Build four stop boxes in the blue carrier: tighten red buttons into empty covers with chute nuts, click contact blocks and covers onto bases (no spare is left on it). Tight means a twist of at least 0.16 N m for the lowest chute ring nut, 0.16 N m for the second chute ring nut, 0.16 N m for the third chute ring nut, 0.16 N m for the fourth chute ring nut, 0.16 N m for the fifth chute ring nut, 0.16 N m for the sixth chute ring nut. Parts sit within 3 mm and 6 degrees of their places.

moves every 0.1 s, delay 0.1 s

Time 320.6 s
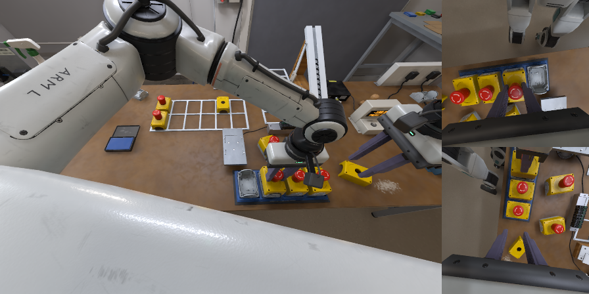C557 R597597296500600500497500600043e632541231 L543617295500600500400500496035e474524310 E513557

L500505500
hold
hold
L500500500500500500510
L500500500500500500509
hold
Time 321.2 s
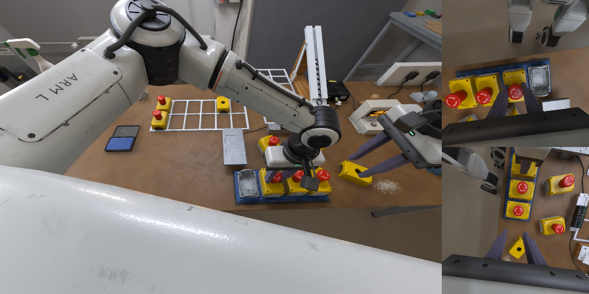C557 R597597296500600500497500600043e632541231 L543619295500600500400500496035e474525310 E513557

hold
hold
hold
L500502500
L500506500
L500509500
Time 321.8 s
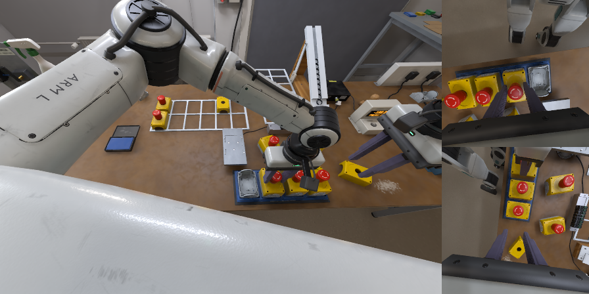C557 R597597296500600500497500600043e633541231 L543620295500600500400500496044e474525310 E513557

L500512500
L500514500
hold
L500508500
L500499500
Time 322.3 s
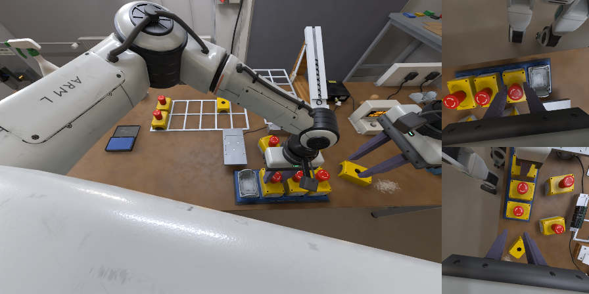C557 R597597296500600501497499600043e633541231 L543620295500600500400500496044e475526310 E513557

L500495500500500499481
L500495500
hold
hold
L500496500
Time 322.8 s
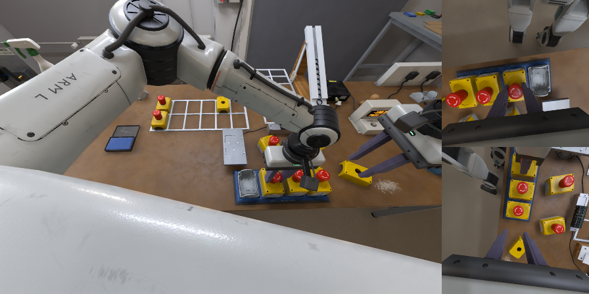C557 R597597296500600500497500600043e632541231 L543618295501600500400501496035e474525310 E513557

L500491500
L500490500e502491498
L500494500e501495499
L500498500e502498499
Le500499500
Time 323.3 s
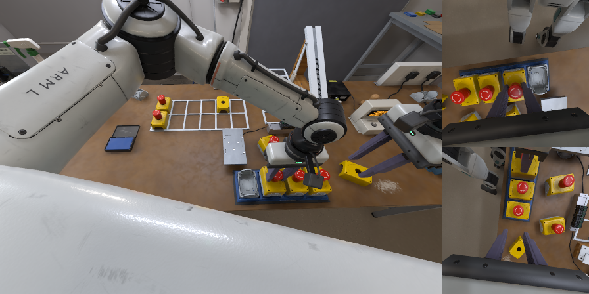C557 R597597296500600500497500600043e632541231 L543615295501600500400501496035e473522310 E513557

hold
hold
hold
L500505500
L500510500
L500508500
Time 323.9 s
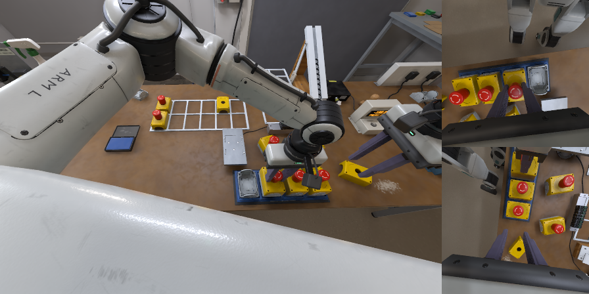C557 R597597296500600500497500600043e632541231 L543618295500600500400500496035e474524310 E513557

L500504500500500500510
L500502500500500500509
hold
hold
hold
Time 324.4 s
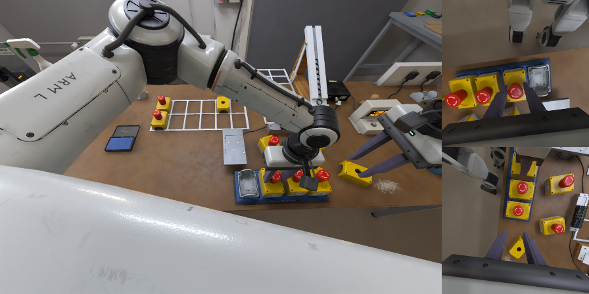C557 R597597296500600500497500600043e632541231 L543619295501600500400501496044e474524310 E513557

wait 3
L500484500
L500469500
L500465500
L500469500e497482498
L500481501
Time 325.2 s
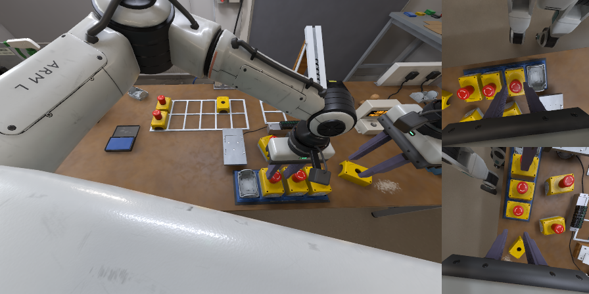C557 R597597296500600500497500600043e633541231 L543606295501600500400501496044e472517310 E513557

hold
hold
hold
hold
hold
B500500504
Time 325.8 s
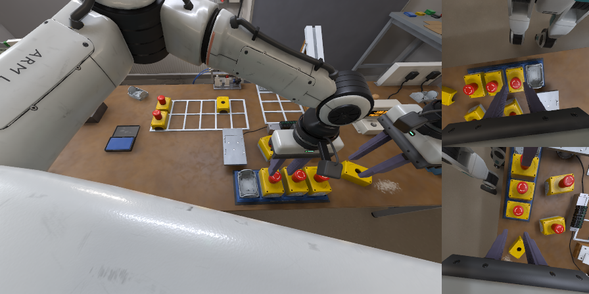C557 R597597296500600500497500600043e632541231 L543603295501600500400501496044e471516310 E513557

B500500516
B500500532
R499500501 B500500546
R499500501500499500500 L499500501 B500500557
R499500501 B500500565
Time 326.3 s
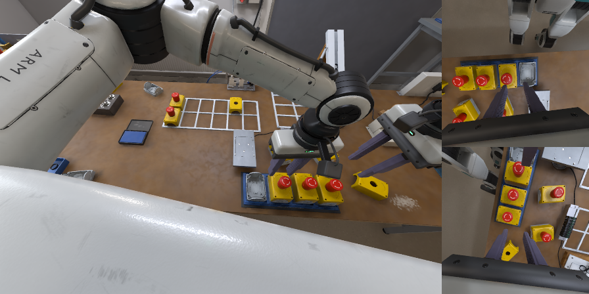C557 R597597297500600500496500600043e632541231 L543603295500600500400500496044e471516310 E513557

L499500500 B500500567
B500500564
B500500557
B500500547
B500500533
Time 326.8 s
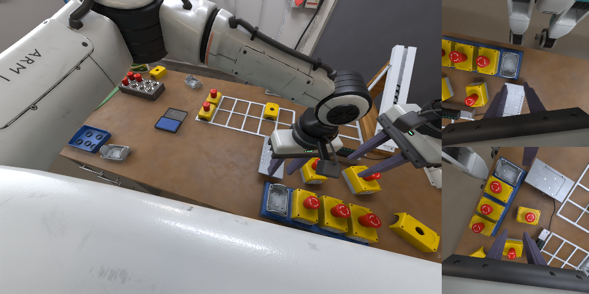C557 R597597297500600500496500600043e632541231 L542603295501600500400501496044e471516310 E513557

R501500499 B500500517
L501500499
R501500499
hold
hold
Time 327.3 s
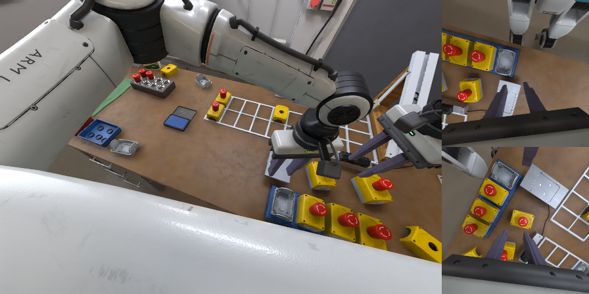C557 R597597296500600501496499600043e632541231 L543603295501600500400501496044e471516310 E513557

R503500501500502500494
R516503506503512499500
R532506512506523499500
R543508516507531499500
R549508519508536500500
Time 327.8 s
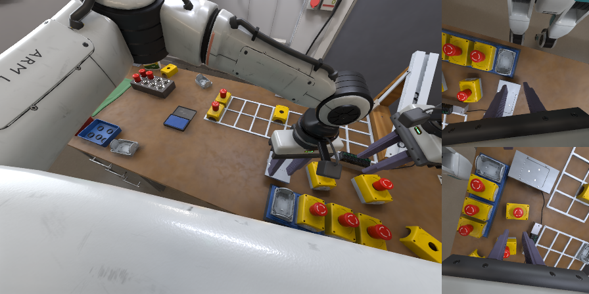C557 R609599301502600507527493596037e633541226 L543603295501600500400501496044e471516310 E513557

R551508520510537501500
R551507519511537501500
R551507518511537502500
R551506519511537503500
R551505519511537505500
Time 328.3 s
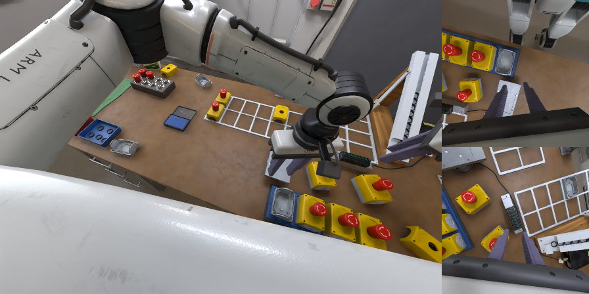C557 R638603312508597522584481552037e634541222 L543603295501600500400501496044e471516310 E513557

R551504519512536506500
R551504518513536507500
R550503519514536507500
R549504518513534508500e498503509
R545505518513530509500
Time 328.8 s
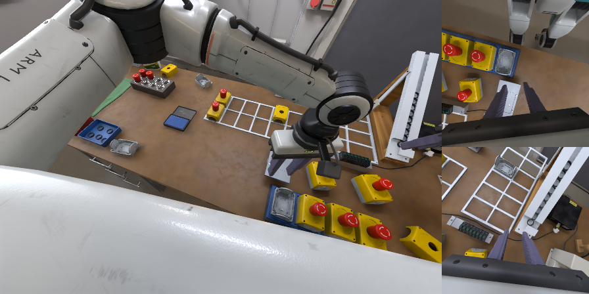C557 R666606322514592536598491483037e633543226 L543603295501600500400501496044e471516310 E513557

R531511516509520506500
R516518513504509502500
R506513508502503500500
R501504503
hold
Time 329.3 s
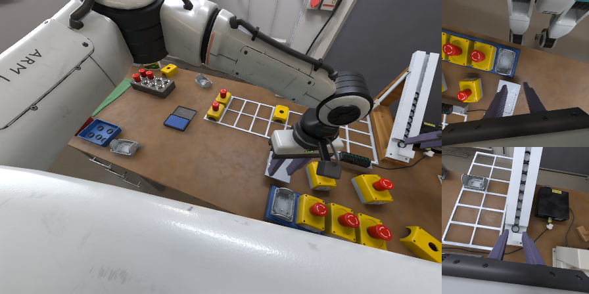C557 R675611327516590541593500464037e632547231 L543603295501600500400501496044e471516310 E513557

hold
R501507505
R503514509
R503518510
R504519509
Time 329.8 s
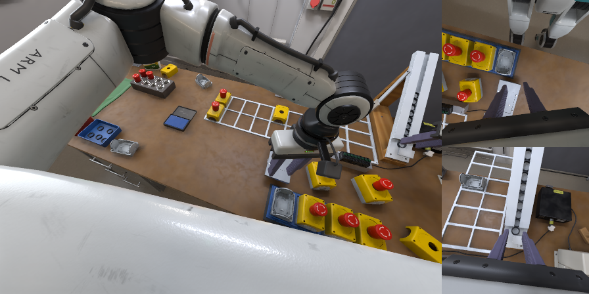C557 R676616330516590541593500464037e630549236 L543603295501600500400501496044e471516310 E513557

R503515507
R502511505
hold
R500501501
hold
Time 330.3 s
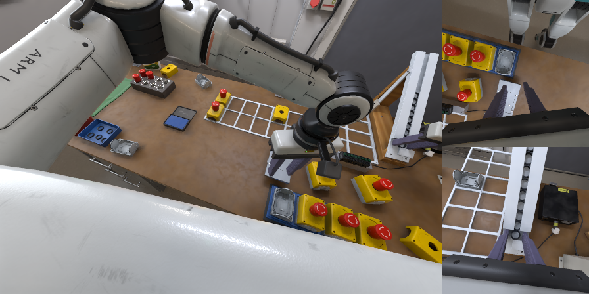C557 R677621333517589541593499464037e628551240 L543603295501600500400501496044e471516310 E513557

R500501500500500500478
hold
hold
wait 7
R501501500
hold
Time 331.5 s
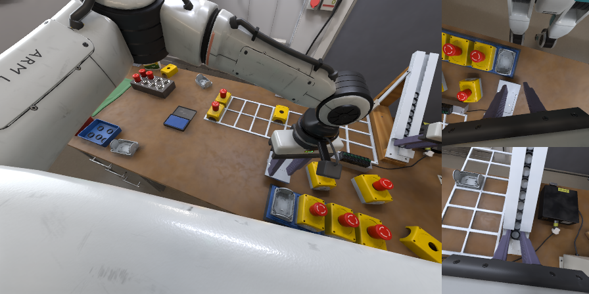C557 R677621333516589542593500464025e628552240 L543603295501600500400501496044e471516310 E513557

hold
R500494496
R499487493
R497484493
R497486494501500500500
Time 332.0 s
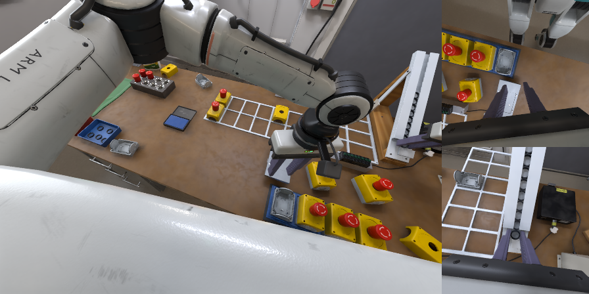C557 R677618330517589541593499464025e630550236 L543603295501600500400501496044e471516310 E513557

R498492497
hold
hold
R500500500
B500500499
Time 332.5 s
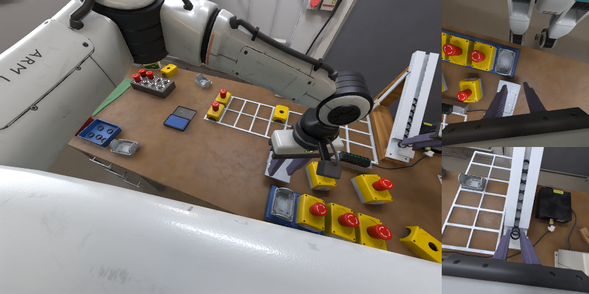C557 R676615329517589542593500464025e631549234 L543603295501600500400501496044e471516310 E513557

B500500493
B500500481
R501500499 B500500468
L501500499 B500500456
R501500499 B500500446
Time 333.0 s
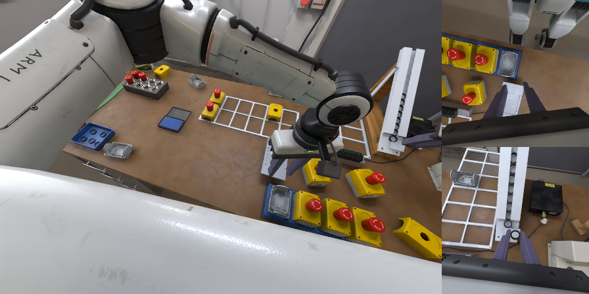C557 R676615329517589542593499463025e631549231 L543603295501600500400501496044e473516310 E513557

B500500438
R500500499 B500500432
R500500499 B500500428
B500500426
B500500428
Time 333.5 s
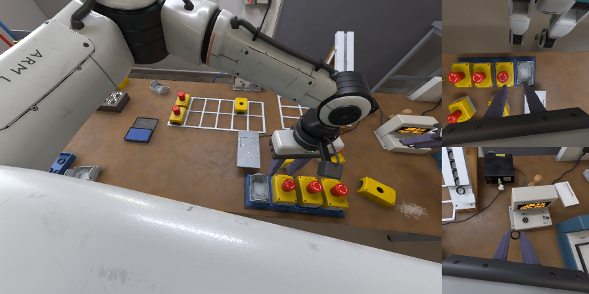C557 R676615329517589542593500464025e631549229 L543603295500600500400500496044e474516310 E513557

B500500432
R500500500 L500500500 B500500439
B500500447
R499500501 B500500457
B500500468
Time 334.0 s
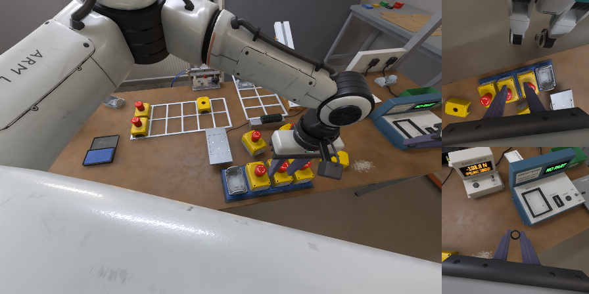C557 R676615329517589542593500464025e631549232 L543603295500600500400500496044e473516310 E513557

R499500501 B500500481
R499500501
R499500502 L499500501
hold
hold
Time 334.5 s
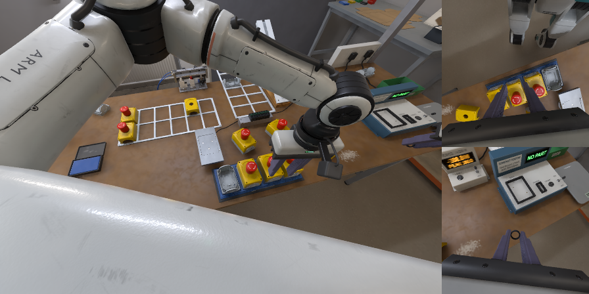C557 R676615329517589542593500464025e631549234 L543603295500600500400501496044e471516310 E513557

hold
R494494516503494494500 L491501515501486500537
R487487534506487488500 L481502531503472500500
R481483545507484484500 L475502540504465500500e477492507
R480480549509482482500 L473502543504461500500e477491506
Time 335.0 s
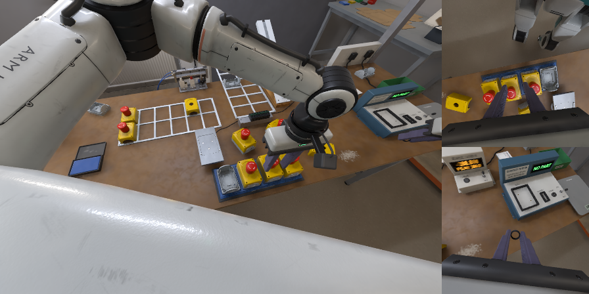C557 R672611339521584549596490476025e630550237 L537604304500600503405501469044e465514312 E513557

R478479550509481481500 L473502543504460499500e476493506
R476477548509482480500 L471502543504460498500e476494505
R474474547509482478500 L470503543505460498500e476495504
R473472545509483476500 L470503543505461498500e478495503
R472471542508484475500 L469503542505461497500
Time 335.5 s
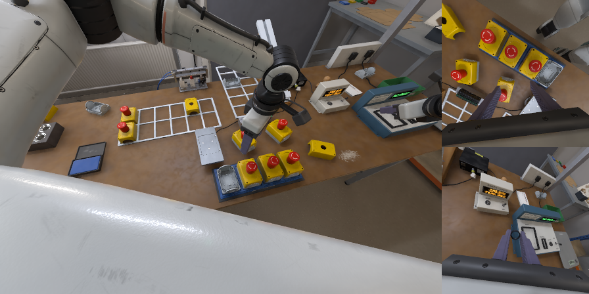C557 R659598366530564571589454505025e626551245 L521605328498599510454508411081e451511315 E513557

R470470539508485474500 L468504541505460496500
R468467536508487472500 L467505541505460496500
R465465533508488471500 L466505540506461495500e481499501
R464464529508490469500 L466506540506461494500e482498500
R462464525508492468500 L466506539506461494500
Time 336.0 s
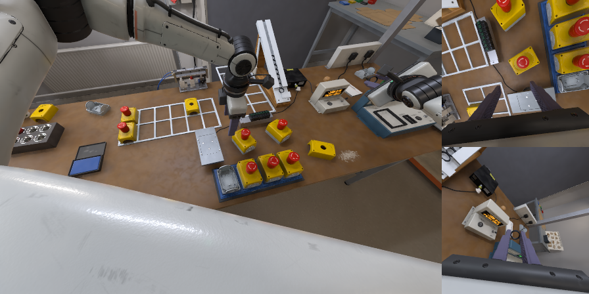C557 R640580386535535587549414514025e621555253 L502608351496598518530518406081e440511316 E513557

R461463520508493468500 L465507539506461493500
R460463516507495467500 L464507538506461493500e477514502
R458463511507498466500 L463507537507462492500
R457462507508500467500 L462508536507462491500
R456464501508501467500e488503514 L462508535507462491500e479517501
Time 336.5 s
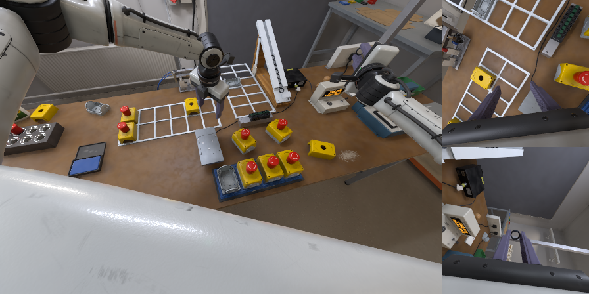C557 R618560395537499593487401504025e613560261 L482612372494597525588517455081e428517316 E513557

R456465497507503467500 L462509535507462491500e482519500
R454466492507506467500 L462510534507463490500e487515500
R453468488508508468500 L466511531507466490500e492511500
R453470483509510469500 L476517523505478493500
R453472480508511469500 L488520515502490497500
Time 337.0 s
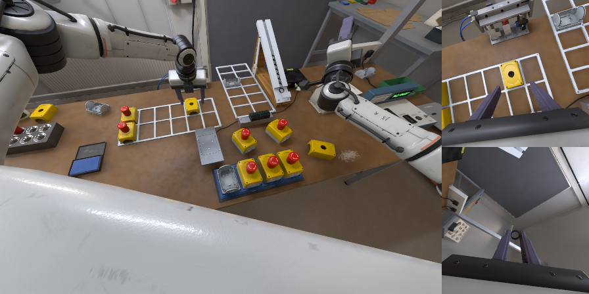C557 R592541391534463586431428496025e606560269 L462618390491595532597501523081e422526317 E513557

R453475476508513471500 L496513507
R454477472509514473500 L500504502501500500500
R455480469509516474500
R455483467509517475500
R456486465509518477500e484501510
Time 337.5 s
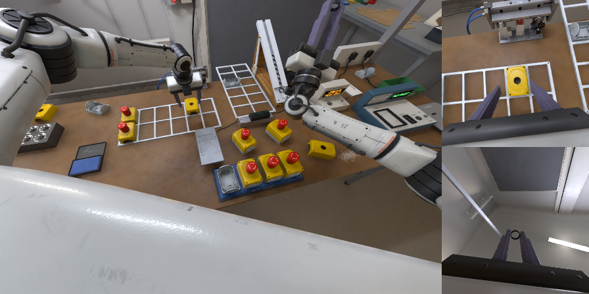C557 R566528376528433569405473512025e597563275 L460623393491594532596499527081e423529317 E513557

R457488463509518478500e484500510
R458489461510519480500e484502508
R459492459510520481500e483504508
R460495458510520483500e483505507
R461497457511520484500
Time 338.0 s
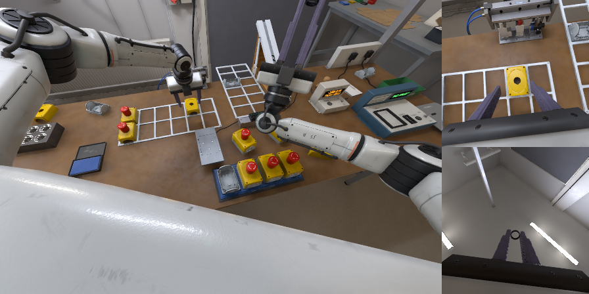C557 R542522353519414547411505545025e588564279 L460623393491594532596499527081e423529317 E513557

R462500456511521486500e482514501
R463502455511521487500e482522496
R464504455511521488500e482521495
R464505454512521489500e483519494
R464507454512522490500e483519493
